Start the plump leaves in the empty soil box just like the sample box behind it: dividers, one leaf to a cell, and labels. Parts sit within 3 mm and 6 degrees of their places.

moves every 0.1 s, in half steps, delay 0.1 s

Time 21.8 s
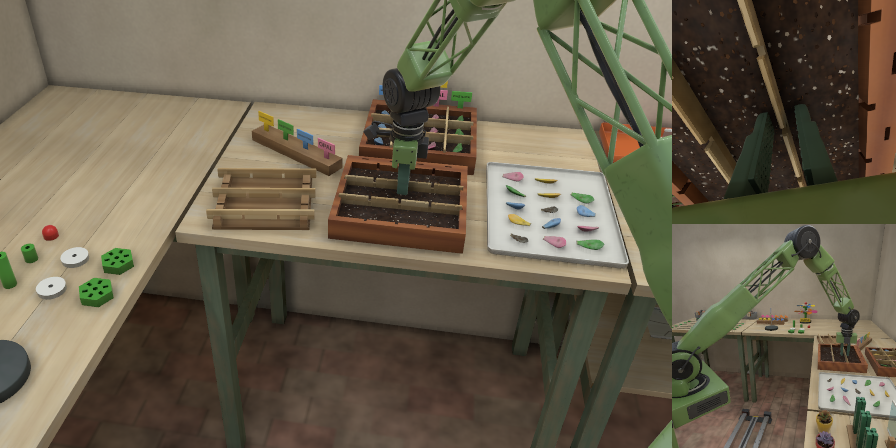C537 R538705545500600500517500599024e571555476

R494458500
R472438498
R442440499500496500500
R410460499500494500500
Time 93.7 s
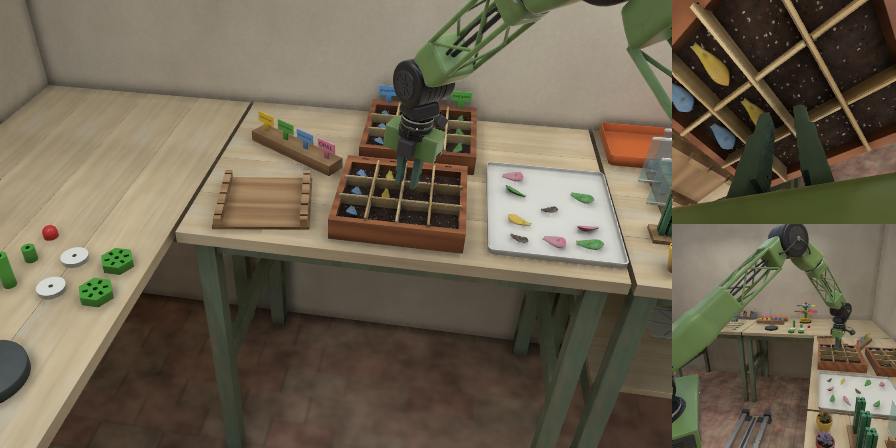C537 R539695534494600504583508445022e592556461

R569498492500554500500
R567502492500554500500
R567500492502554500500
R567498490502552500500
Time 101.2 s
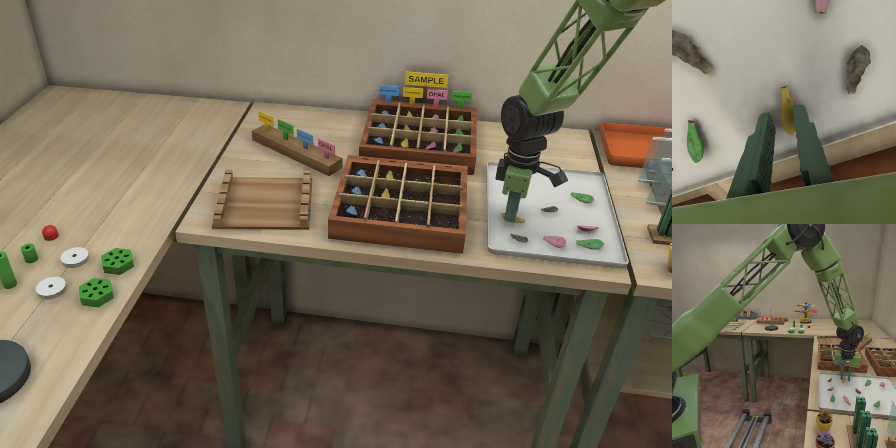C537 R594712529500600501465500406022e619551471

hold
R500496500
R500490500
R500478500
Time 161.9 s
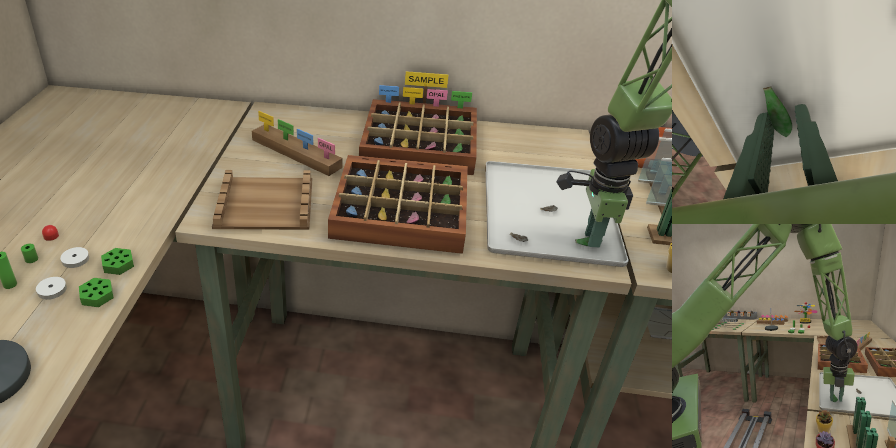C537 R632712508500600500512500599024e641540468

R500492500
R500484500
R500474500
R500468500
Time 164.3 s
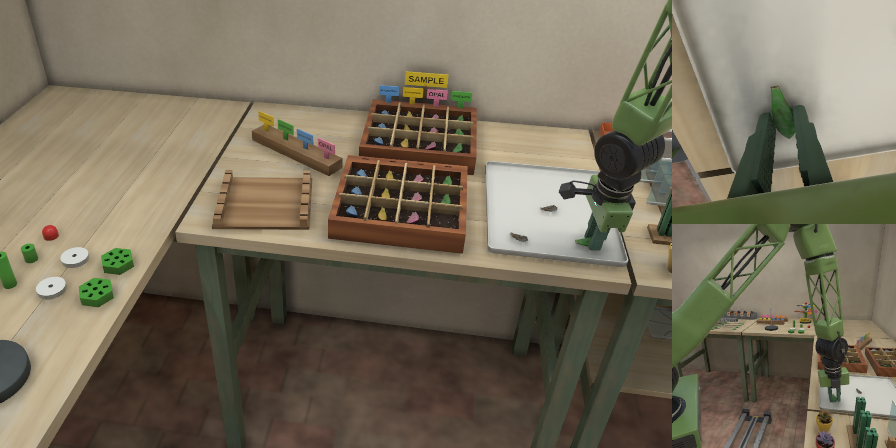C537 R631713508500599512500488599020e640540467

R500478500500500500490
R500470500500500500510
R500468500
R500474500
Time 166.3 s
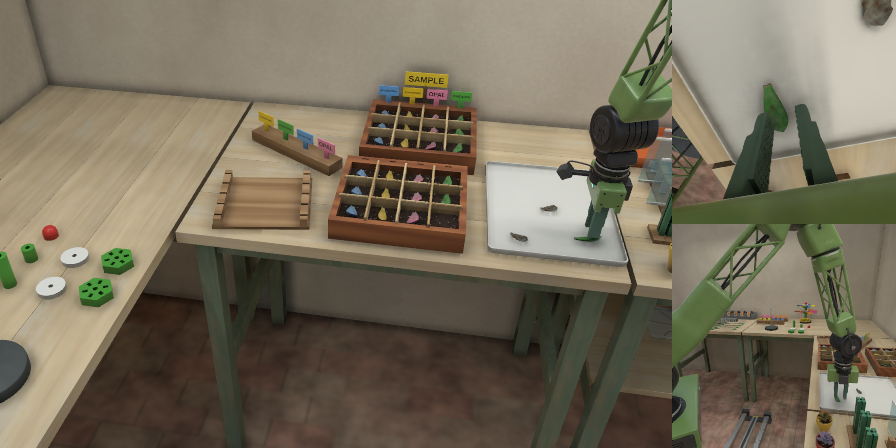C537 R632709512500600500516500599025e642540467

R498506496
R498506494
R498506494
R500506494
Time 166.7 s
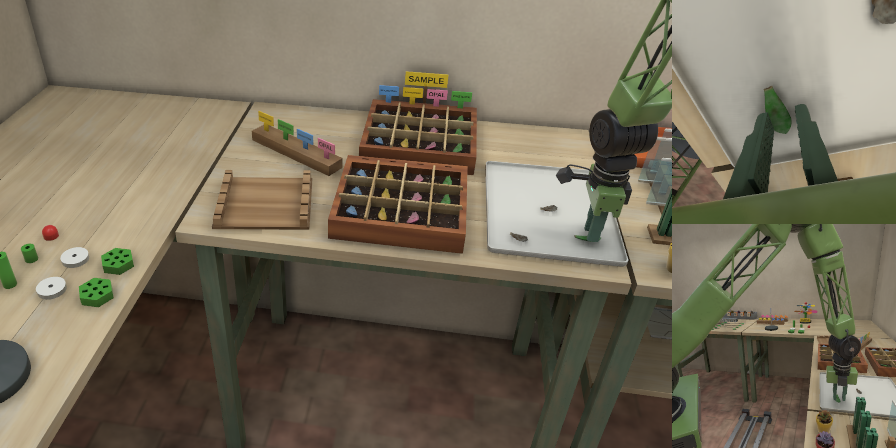C537 R632711511500600500515500599025e642540468

R500504494
R498502496
hold
R500502500
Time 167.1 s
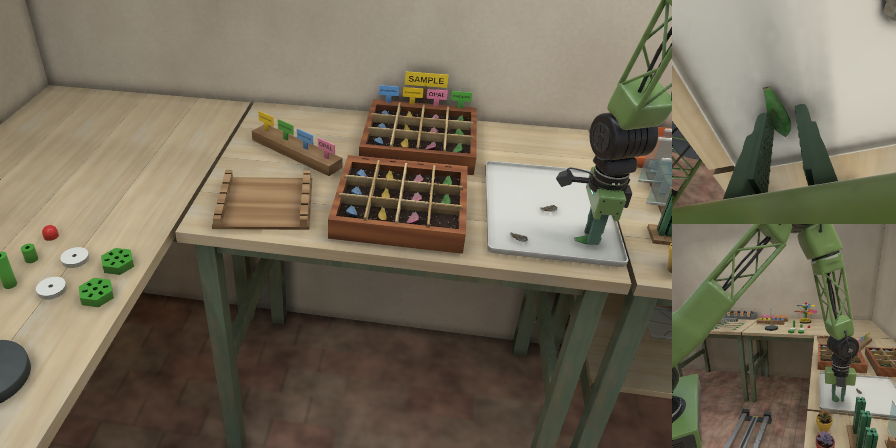C537 R632711510500600501515499599025e641541468

hold
hold
R500498500
R500492500
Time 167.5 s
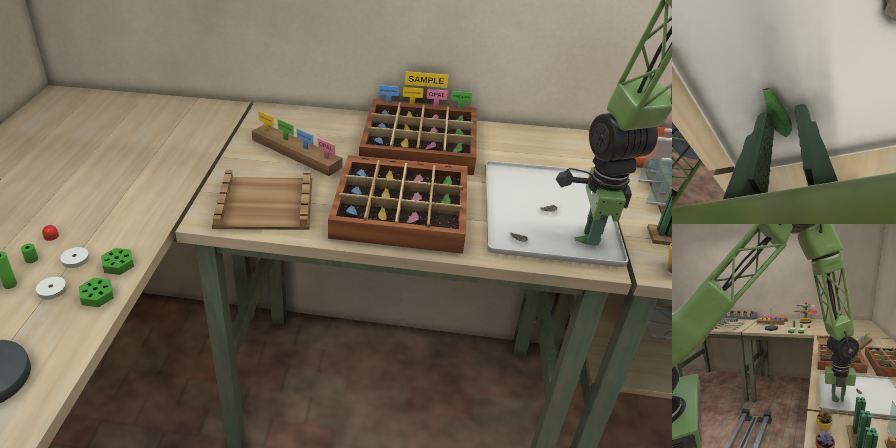C537 R632712510500600500515500599025e641541468

R500484500
R500474500
R500468500
R500478500
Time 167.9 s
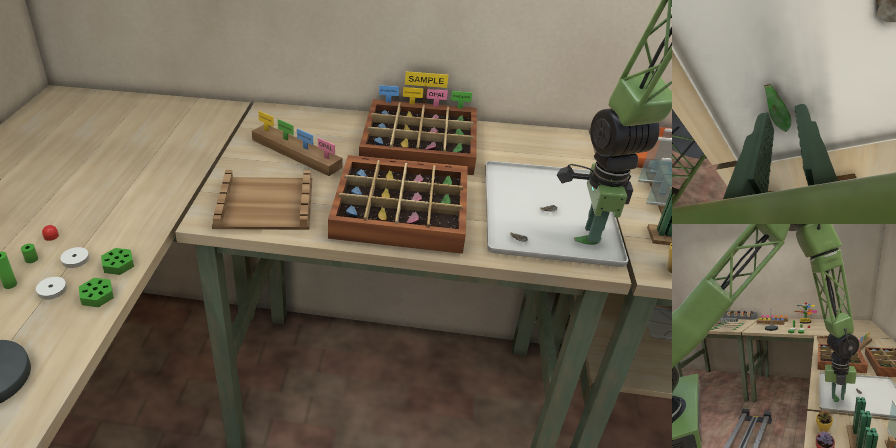C537 R632709510500600500515500599025e642539466

hold
R500500502
hold
hold
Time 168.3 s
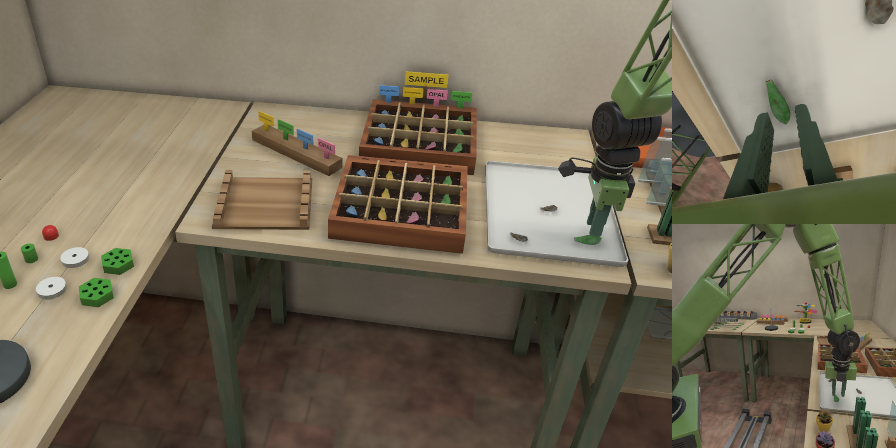C537 R632706510500600500515500599025e642537464

hold
R500504498506496498500
R502508498512490499500
R500508498516486499500
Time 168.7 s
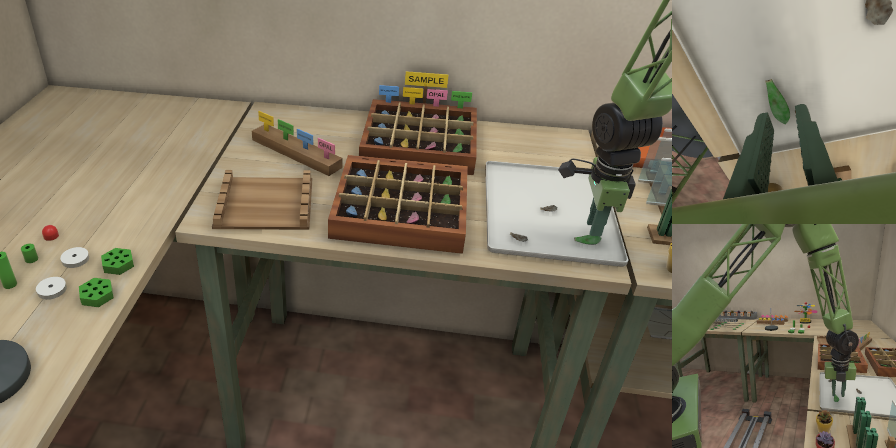C537 R632706510501600503513497599025e642537464

R502506498516486499500
R498508498514488499500
R498518500
R498524498502498500500
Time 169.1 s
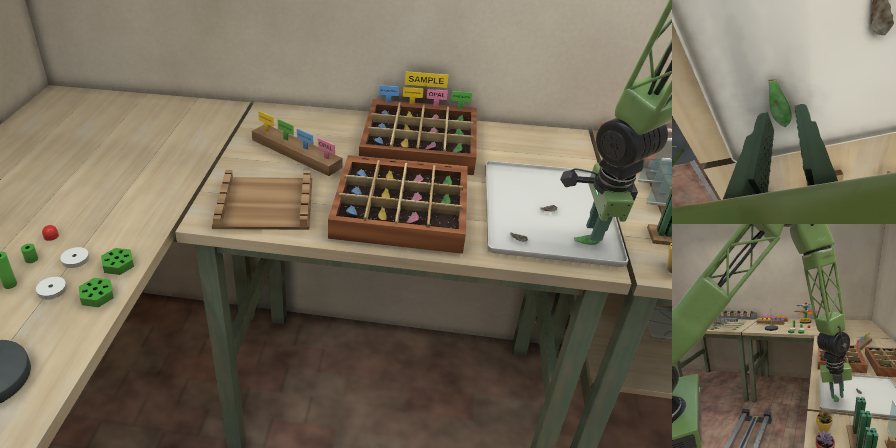C537 R632708510500599514504486599025e641536463

R500522500
R500514500
R500510500
R500504500500500500497
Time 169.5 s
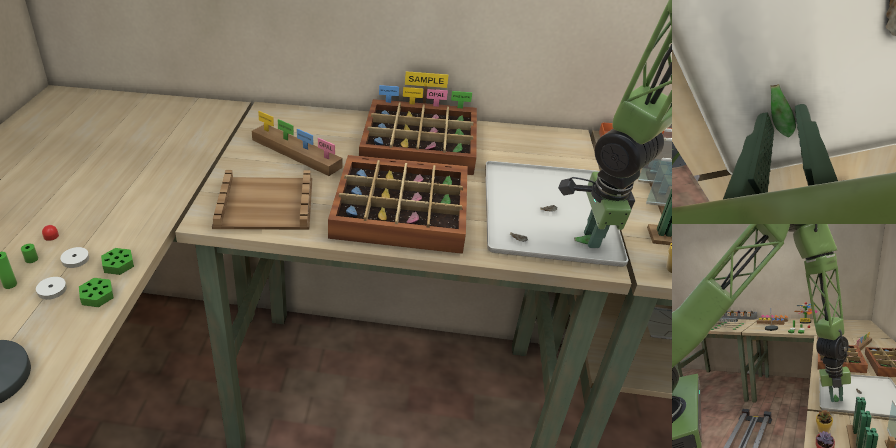C537 R632712509500599514504486599025e640539466

hold
hold
hold
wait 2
R500502500
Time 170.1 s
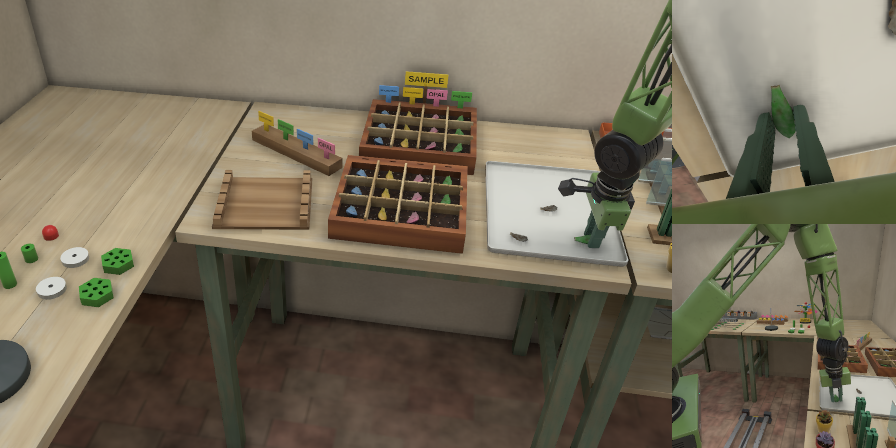C537 R632713509500599514504486599022e640540467

R500502500500500500497
R500502500
hold
hold
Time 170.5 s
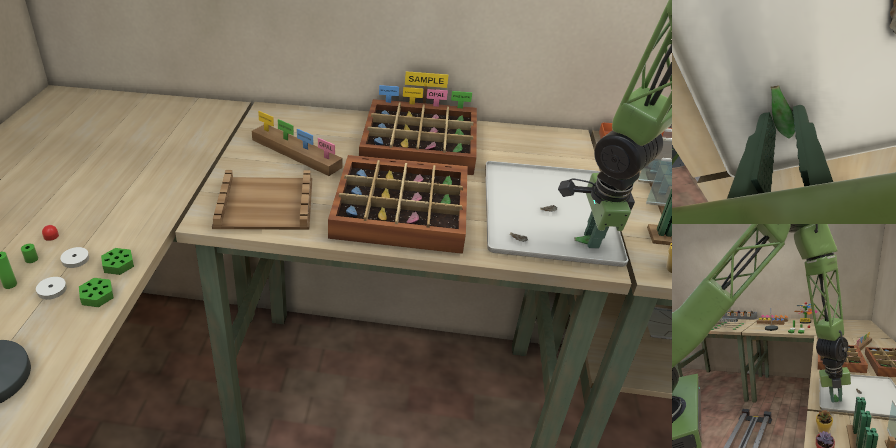C537 R632713509500599514504486599020e640540467

hold
hold
R500496502
R500492502
R500484500
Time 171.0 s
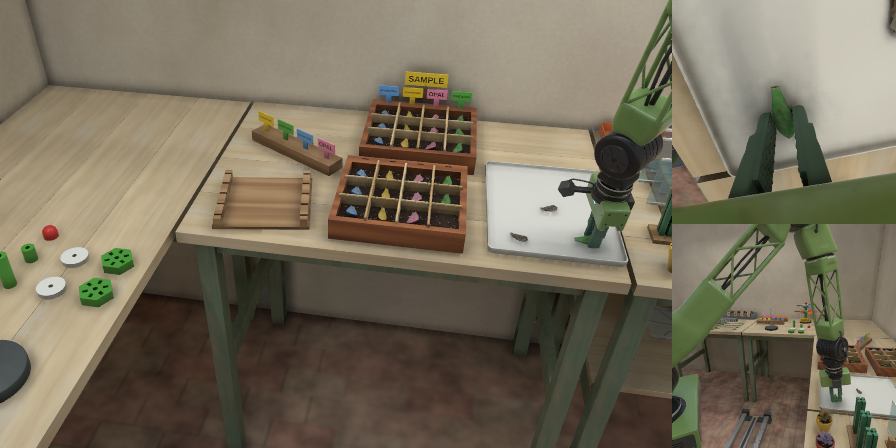C537 R632713509500599514504486599020e640540467

R500478500
R500472500
R500472500
R500482500
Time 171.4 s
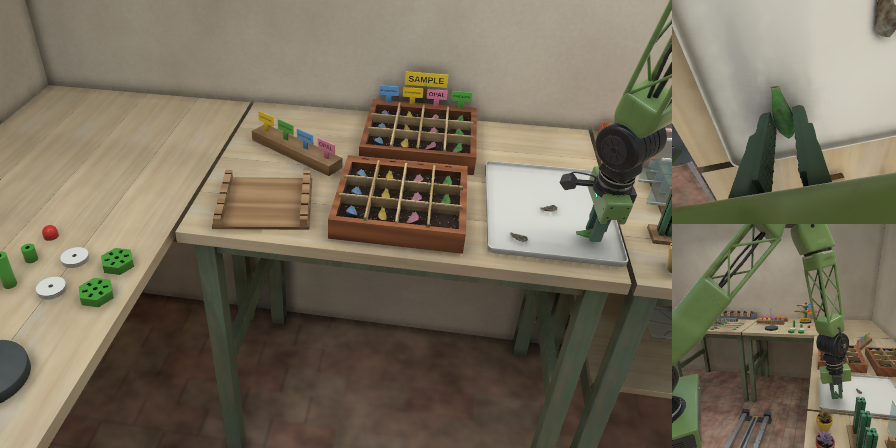C537 R632708509500599514504486599020e641536463

hold
hold
hold
R498478498
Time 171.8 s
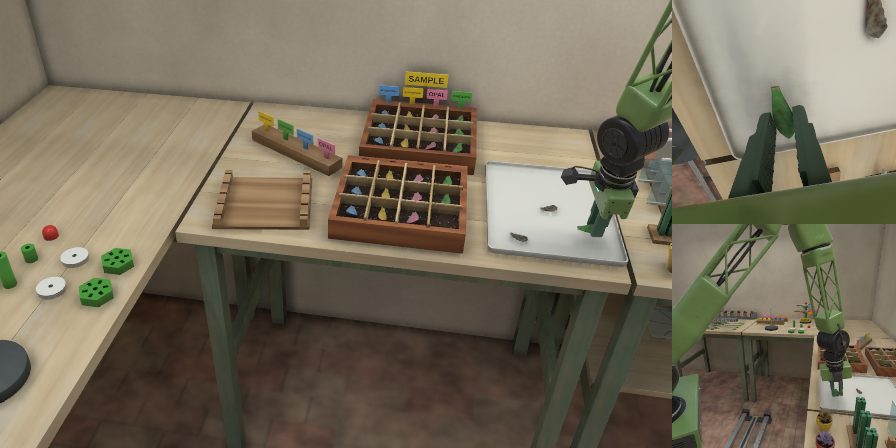C537 R632706510500599514504486599020e641535462

R492458500500506500500
R468448500500522500500
R442456503498538500500
R424474504498548500500
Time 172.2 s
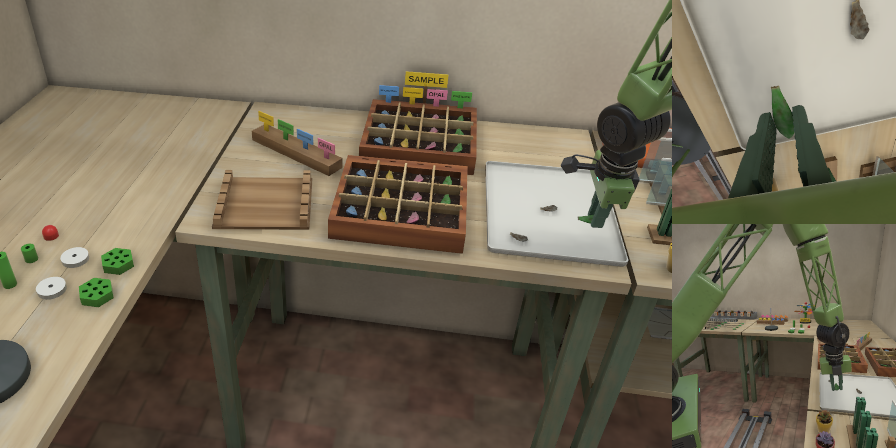C537 R629699509501599514511486598020e640530456

R420490504498554500500
R416500503498556500500
R416500501498556502500
R416502501498554502500
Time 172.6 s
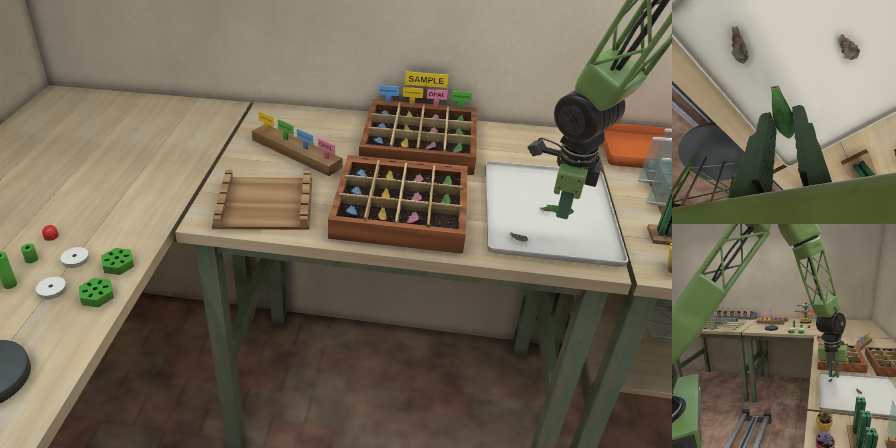C537 R612695510506599511547487587020e628531452

R416502503498554502500
R414500503500556502500
R416500503500556504500
R416502503498554504500
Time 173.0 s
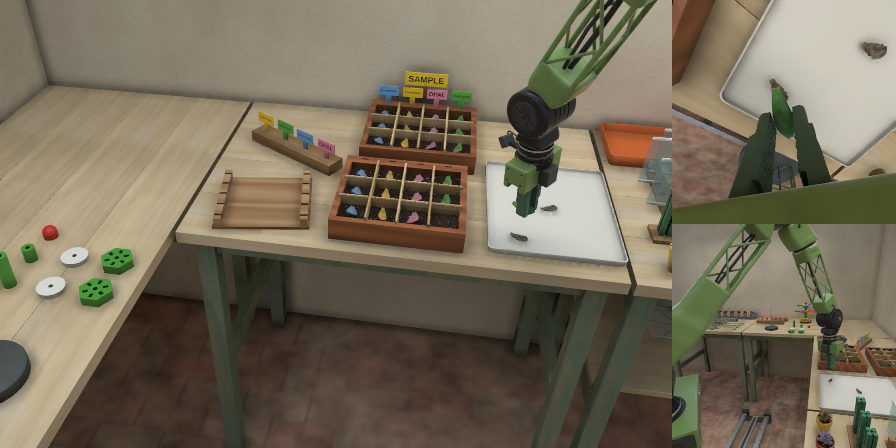C537 R594695510509599507578489561020e616534452

R416500503498554502500
R414500501500554502500
R414502501500554504500
R418500503500554504500
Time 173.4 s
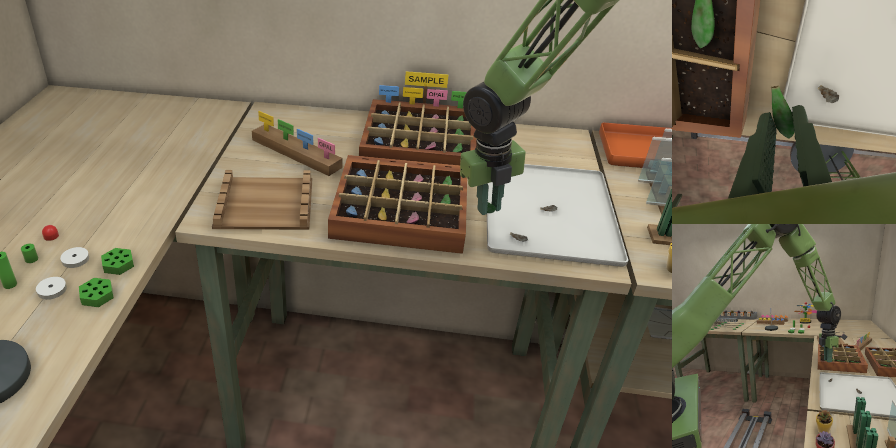C537 R573695511509600502597491520020e603540452

R422498504500550502500
R438500503500540502500
R458502502500528502500
R480500501
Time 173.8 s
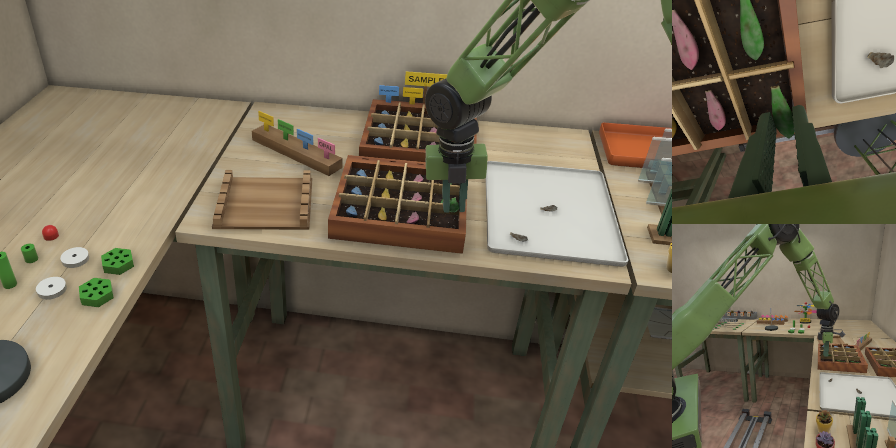C537 R559695511508600499599492489020e597544452

hold
hold
hold
R500514500502502500500
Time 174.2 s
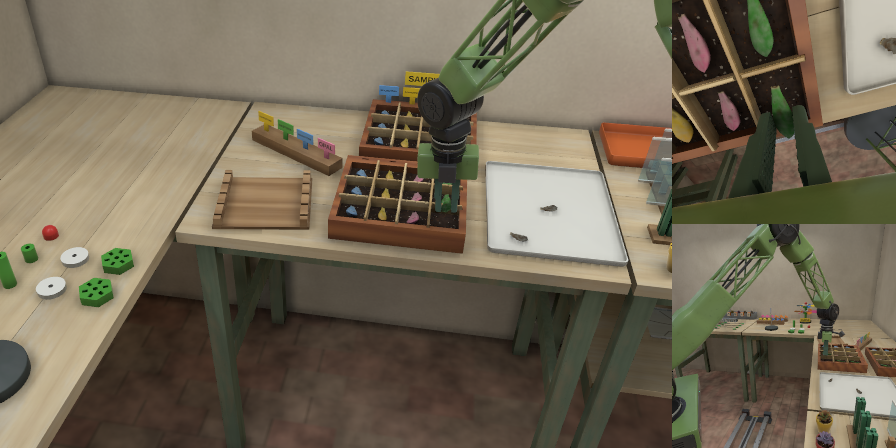C537 R556695512507600498598493484020e596544452

R500528500
R498536500500502500500
R498534500
R500528500
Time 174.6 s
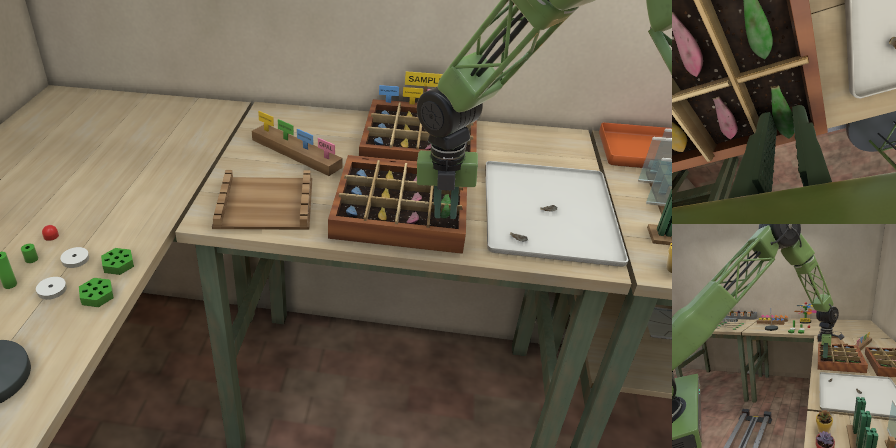C537 R556700512507600499598493482020e594547454

R500520500
R500512500
R500506500
hold
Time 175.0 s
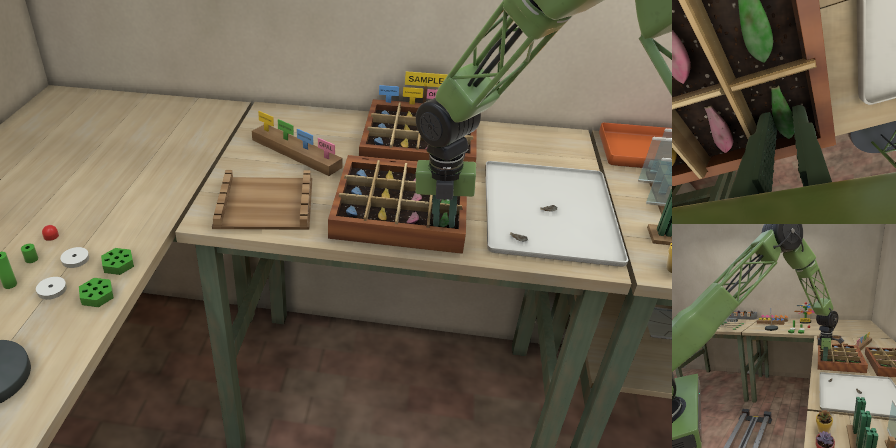C537 R556705512507600499598493482020e593550456

hold
R500500500500500500505
hold
hold
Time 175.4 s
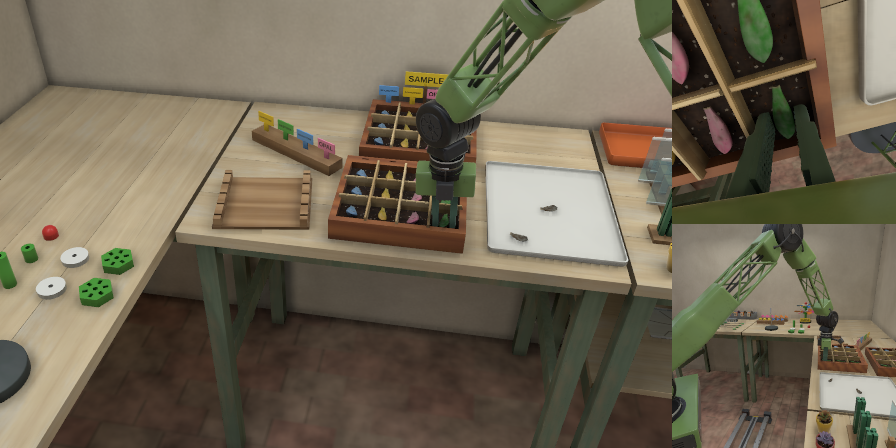C537 R556705512507600499598493482024e593550456

hold
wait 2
R500486500
R500468500
R500446500
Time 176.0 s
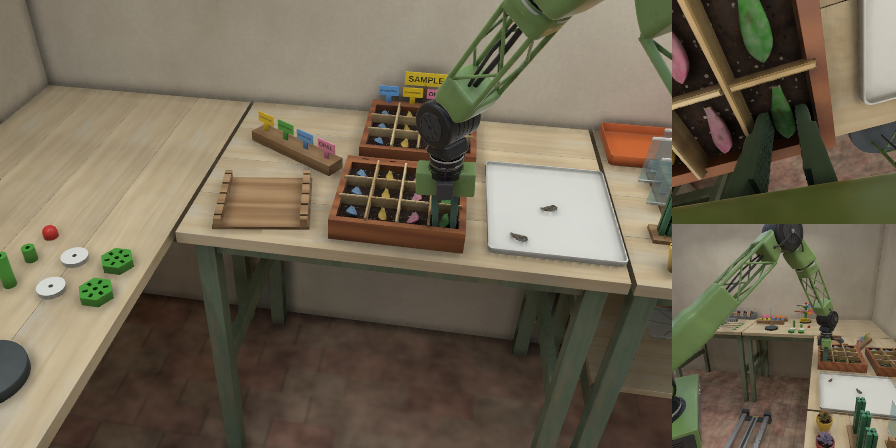C537 R556704512507600499598493482025e593549455

R500434500500500500492
R500440500
R500458500
R500480502
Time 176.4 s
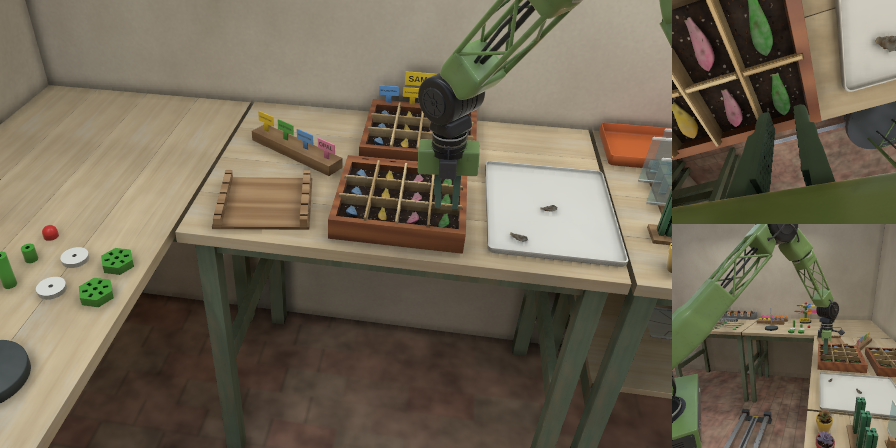C537 R556692511507600499598493482018e597542450

hold
R500500500
hold
hold
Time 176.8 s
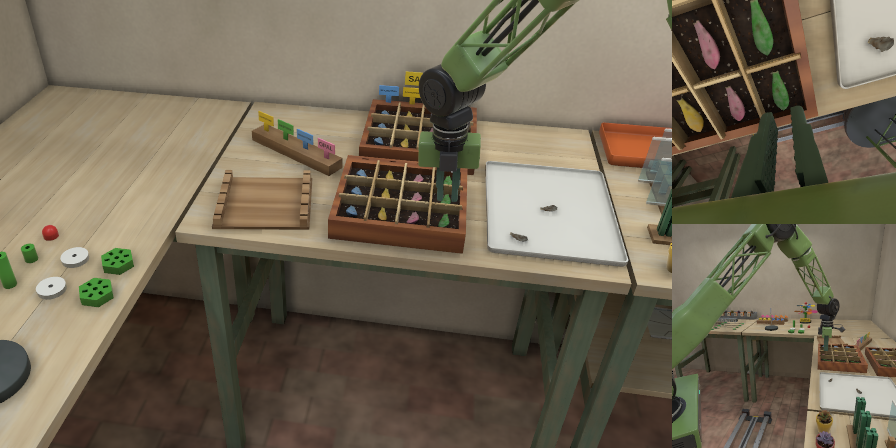C537 R556689512507600499598493482017e598541449

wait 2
B503504499
B507511496
B513519493
B519526491
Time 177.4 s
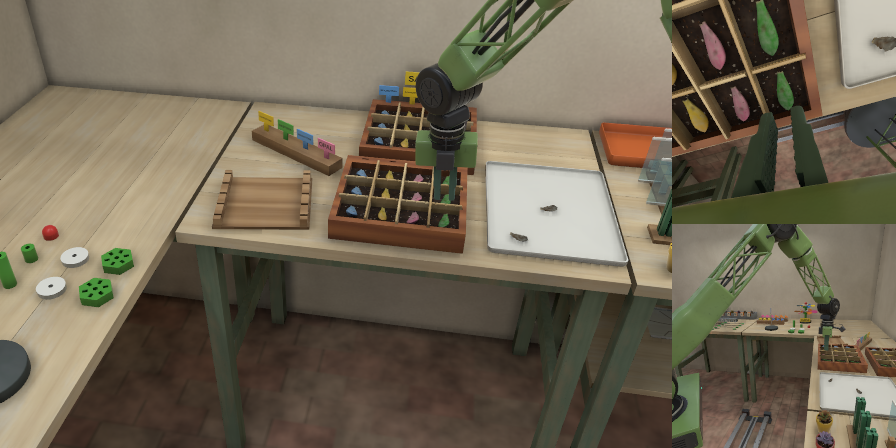C537 R554689513507600499598493482017e596541449

B523534489
B527541487
B531546485
B533551483
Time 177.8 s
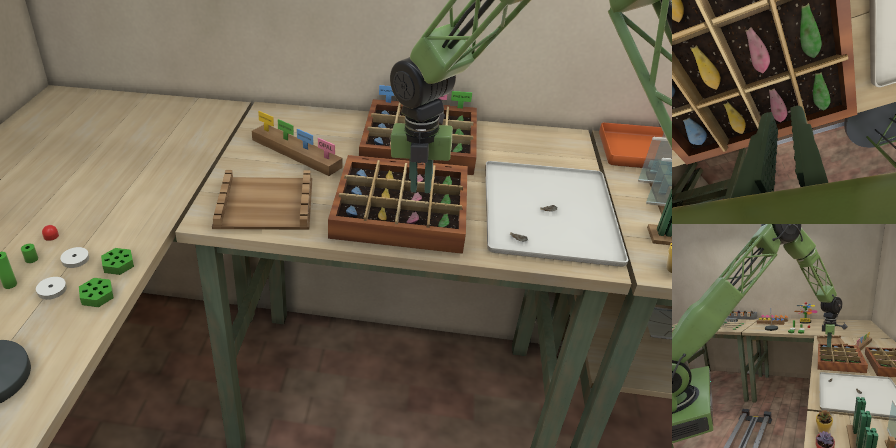C537 R542689520507600499597493478017e583541455

B535555481
B536558481
B535560480
B535560480
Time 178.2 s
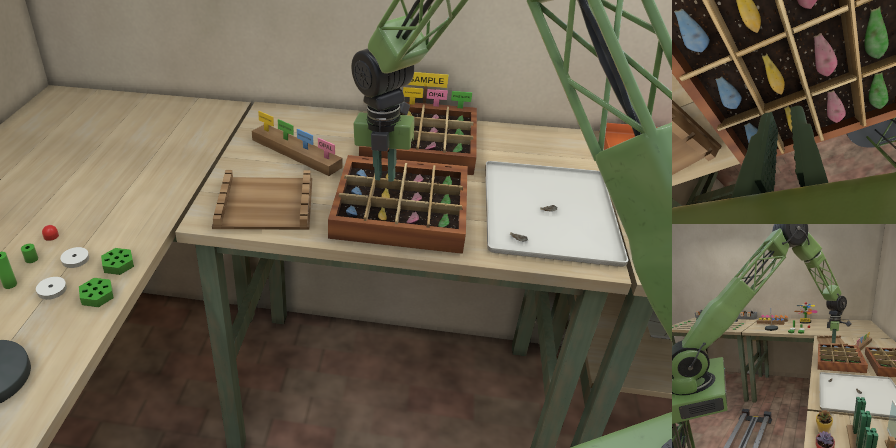C537 R524689531507600498596493473017e562541463

B534560481
B531559481
B529556482
B526551484
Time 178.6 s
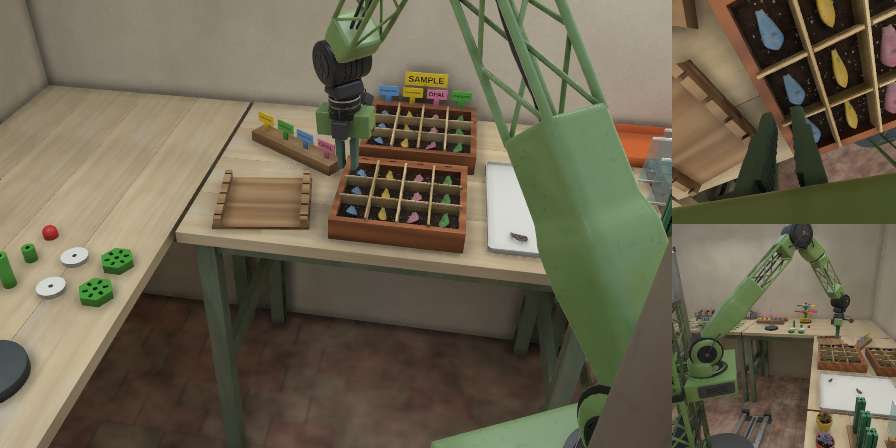C537 R506689541507600498594493467017e540541472

B522546486
B519540488
B515533489
B511525492
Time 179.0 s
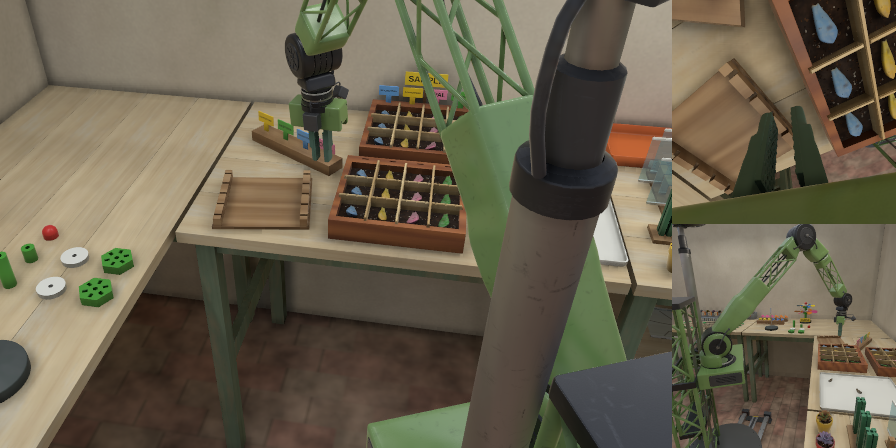C537 R493689549507600498593493463017e523541478

B508517495
B504508498
hold
hold
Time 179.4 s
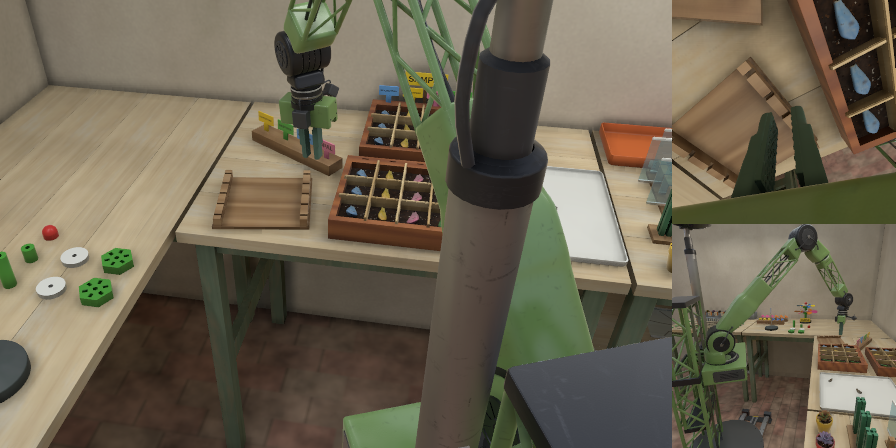C537 R489689551507600497592493462017e517541481

hold
hold
hold
R495500512500492500500
R490502528500482502500
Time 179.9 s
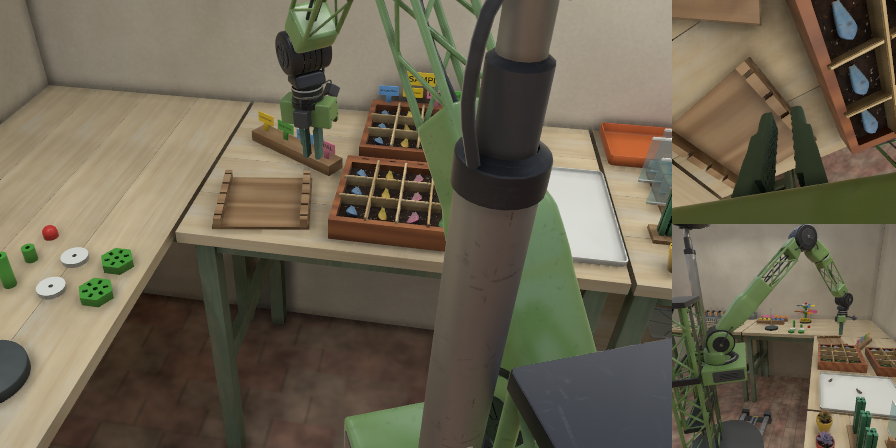C537 R489689551507600498592493462017e517541481

R483504545500468502500
R479504559500458502500
R474504569500452502500
R474506573502450504500
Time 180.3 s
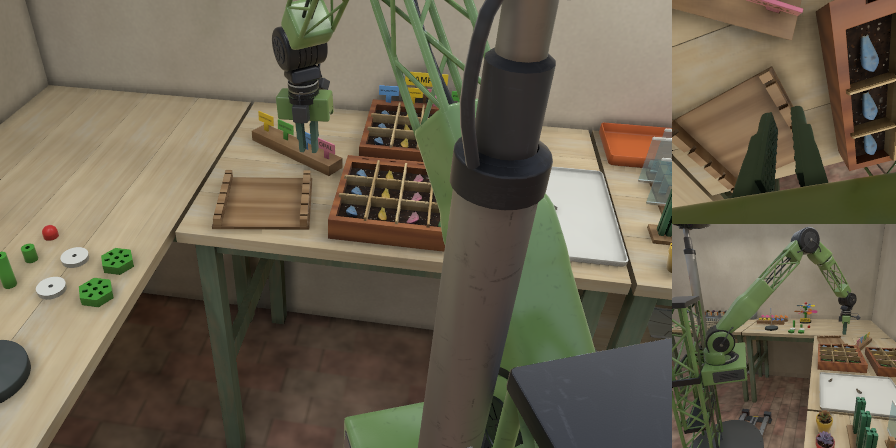C537 R486689560506600499598494483017e515545485

R474506573502448504500
R472504573500448504500
R472506575500450502500
R474506573500450502500
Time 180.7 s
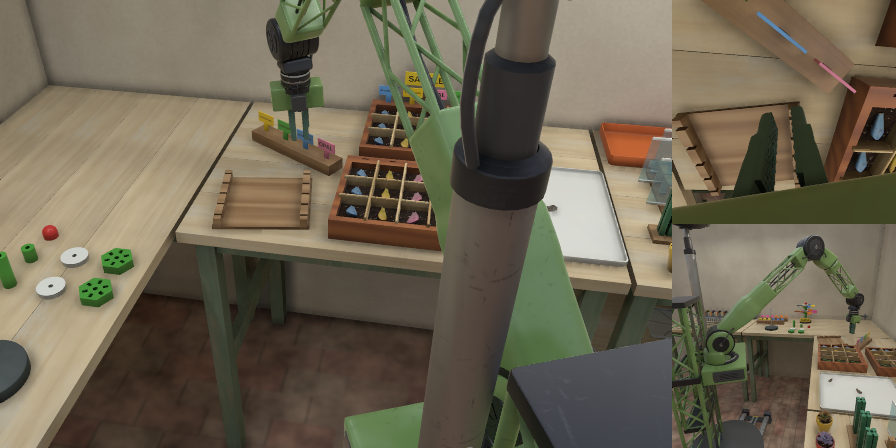C537 R480690575504600500598496521017e513554493

R474504573500448504500
R474506573500448504500
R474506569500452502500
R477504563500454502500
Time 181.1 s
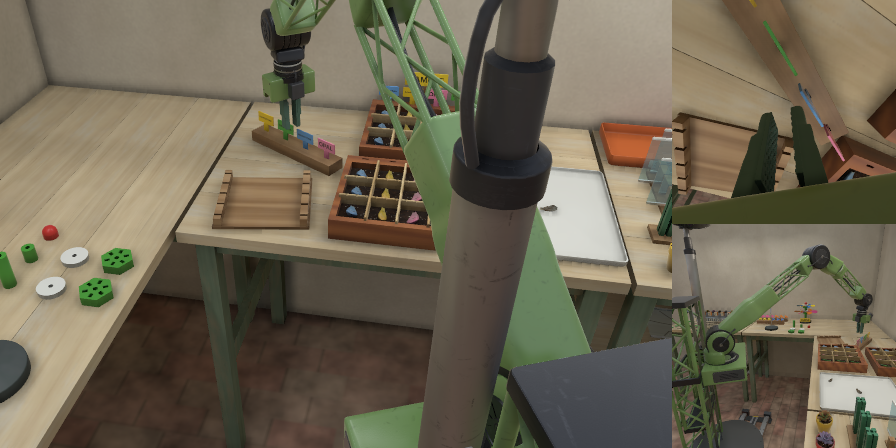C537 R474692591501600500583499556017e511566501

R481504549500464502500
R488504535500476502500
R493500518500488502500
hold
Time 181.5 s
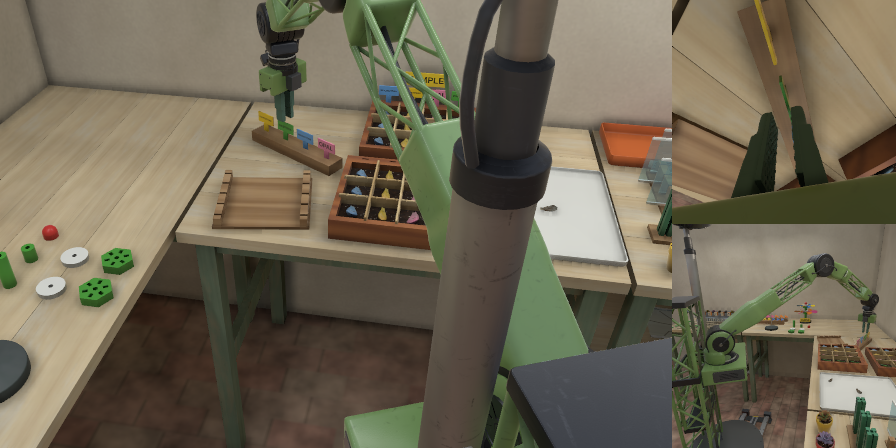C537 R470692602500600500565500576017e509575507

hold
hold
hold
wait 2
R500502498
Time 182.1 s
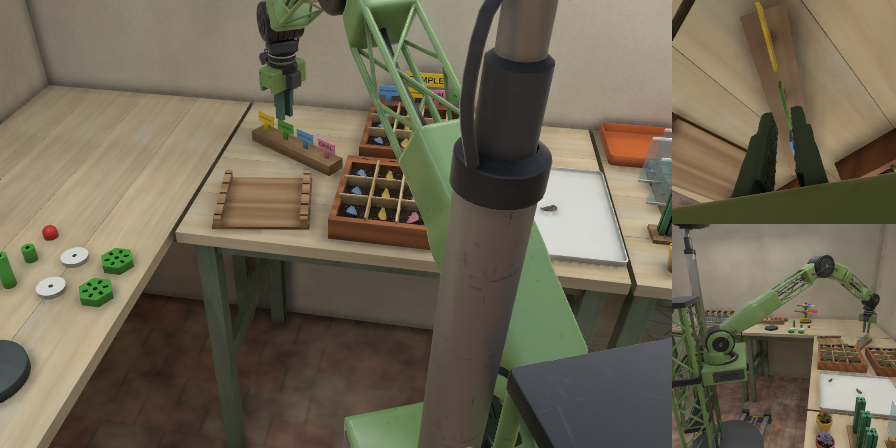C537 R470692602500600500564500577017e509576508

hold
hold
hold
R500518500500502498500
R500536502500504498500
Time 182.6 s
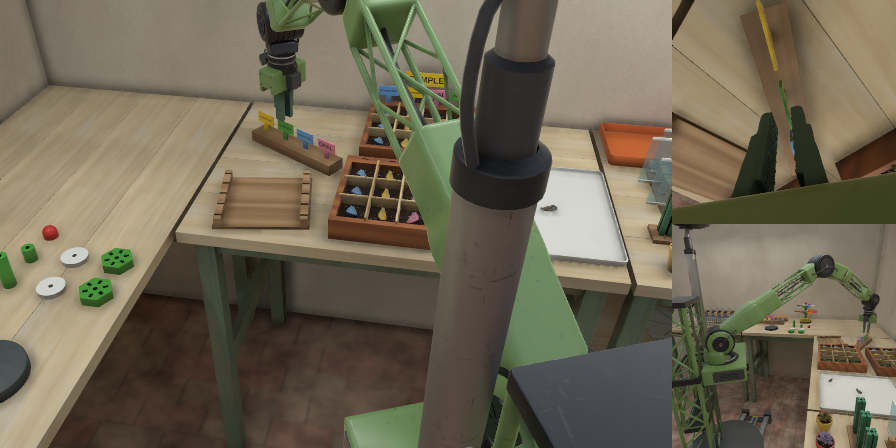C537 R470693602500600500564500577017e509576508

R500538502
R500524500
R500512498
R500510500
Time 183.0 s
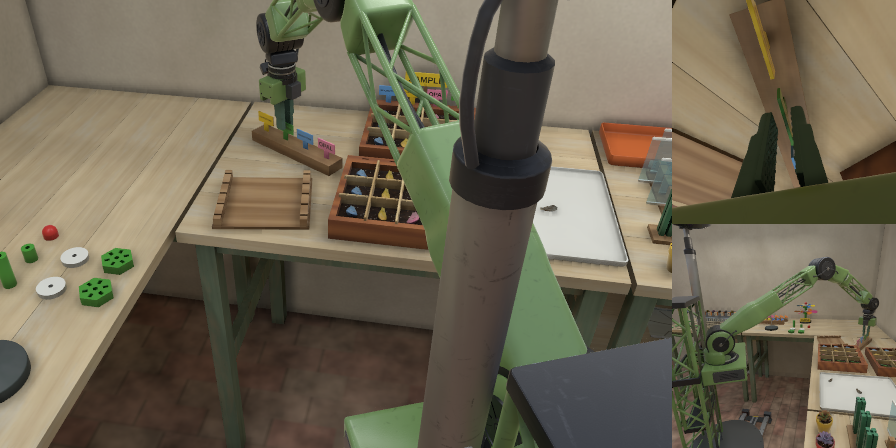C537 R470699602501600500565500576017e508579509

hold
R500502500500500500484
hold
hold
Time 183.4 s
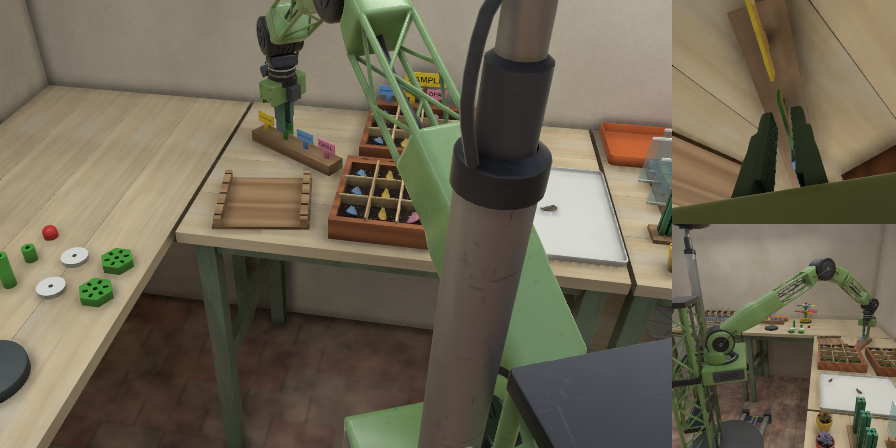C537 R470700602501600500565500576016e508580510

hold
hold
hold
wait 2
R500480500
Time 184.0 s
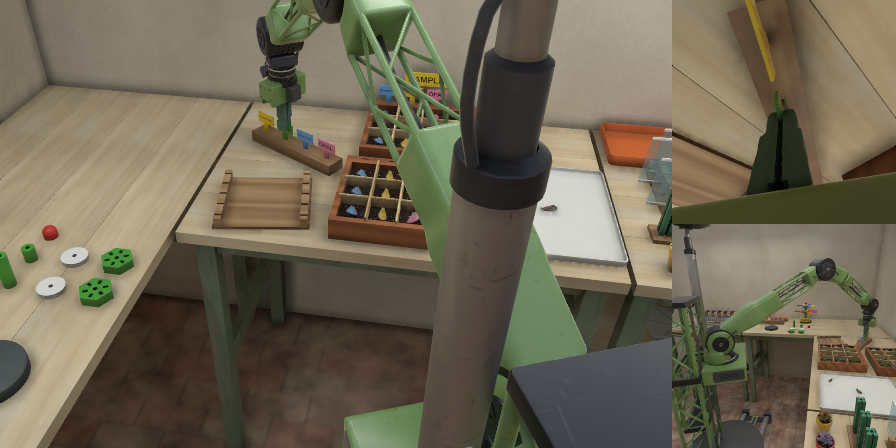C537 R470700602501600500565500576002e508580510

R502456500
R506424496
R516408493500498500500
R549420479500492500500
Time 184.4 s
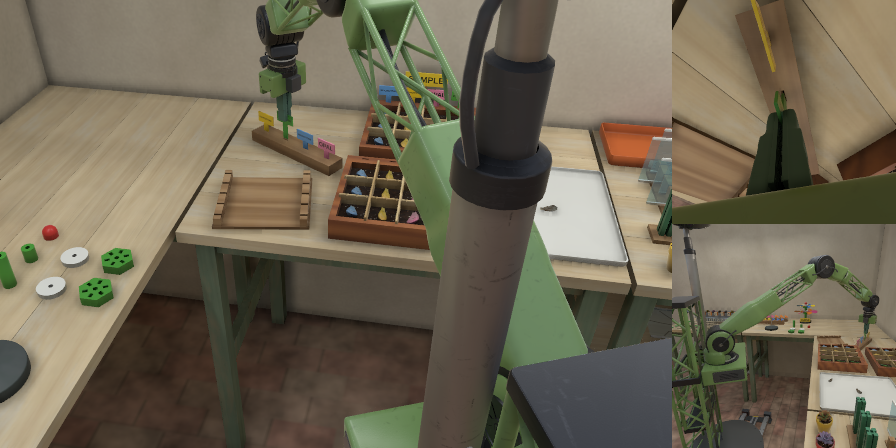C537 R470692602501600500565500576002e509575507

R582450466500486500500
R602476458500484500500
R609492454500482500500
R609500452498482500500
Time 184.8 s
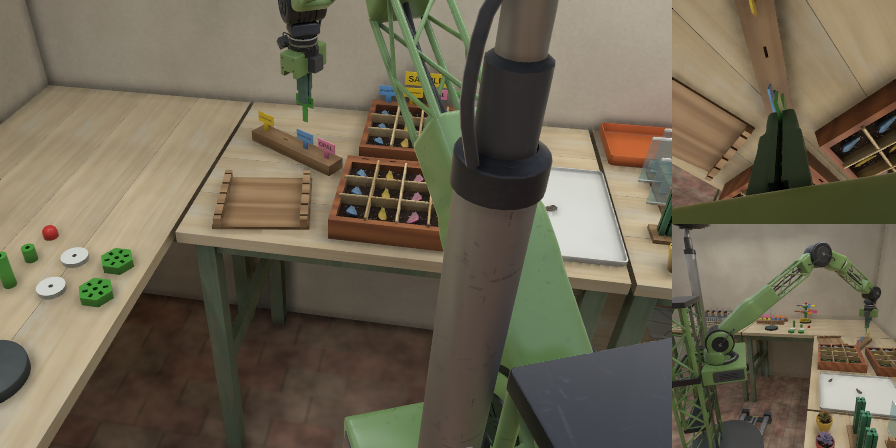C537 R486680596500600501558499581002e520560500

R609500454498482500500
R609498454500482500500
R609498452500482498500
R611500452498482498500
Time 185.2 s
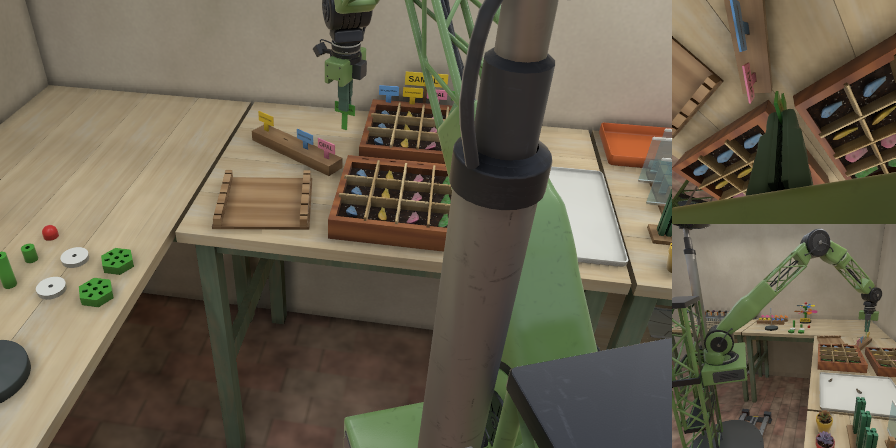C537 R509680586500600501546500589002e533549495

R611500454498482500500
R611500454500482500500
R609498454500482498500
R607498454498482498500
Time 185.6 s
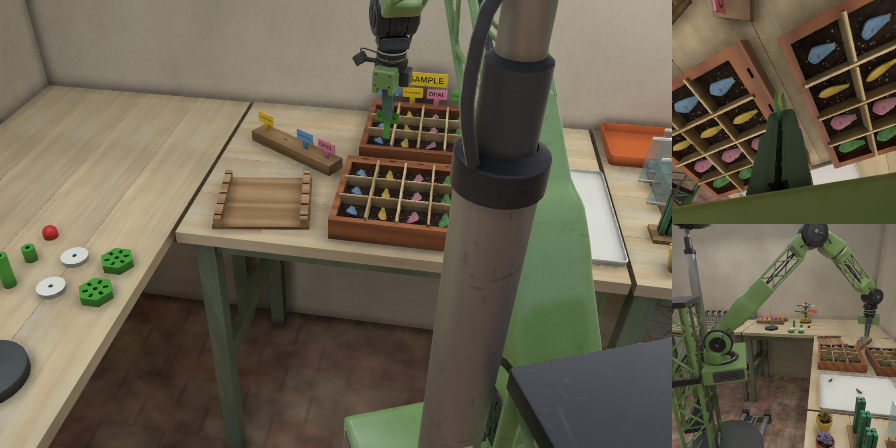C537 R533680576500600501534500594002e547541489

R607500454498484500500
R605508454500484500500
R594516461500484500500
R559530475
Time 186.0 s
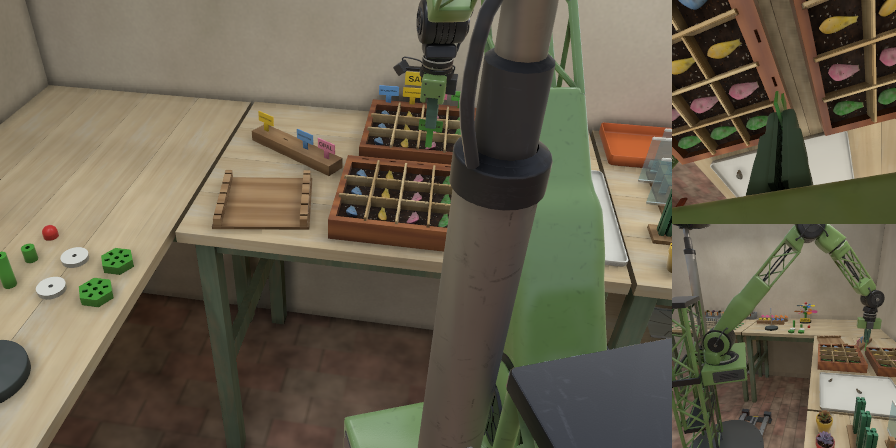C537 R556680566500600501522500598002e560535484

R527538489498496498500
R506528498
hold
hold
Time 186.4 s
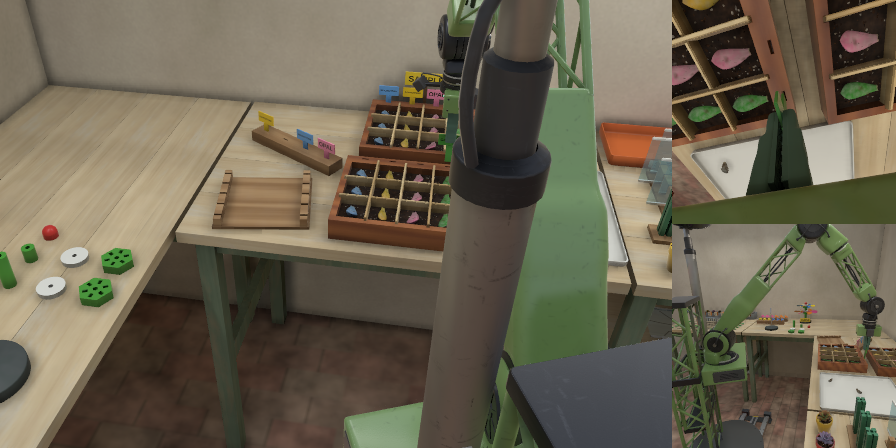C537 R564687563500600500517500599002e565536486

hold
R500510500
R502520498
R502522500
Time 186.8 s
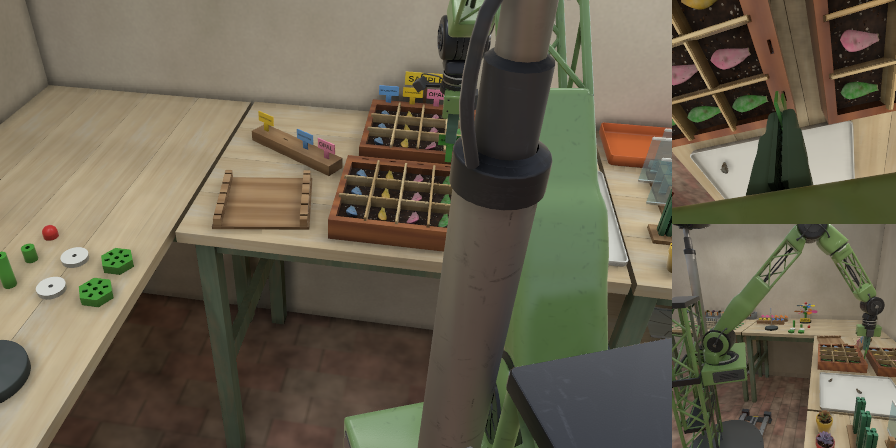C537 R564687562501600500517500599002e565537487

R502518500502500502500
R500522500
R500528500500500500500
R498522502
